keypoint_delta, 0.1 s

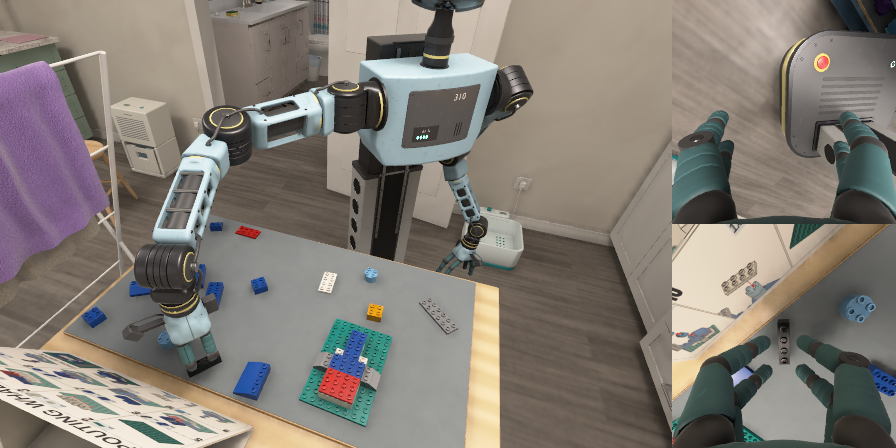R -240 610 380, 0 100 0, -53 0 85, 26, tips 18 -22 131, 19 21 131, -19 21 131, -19 -21 131. L 498 1030 1006, -16 98 -6, -92 -17 -35, 112, tips 19 66 131, 19 -66 131, -19 -66 131, -19 66 131. Base. Camera 1499, 2 62 78, 100 -3 0

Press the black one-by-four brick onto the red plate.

R501521499501500496496500504t500500500i500500500m500500500r500500500 L500500500i500500500m500500500r500500500 B500500500
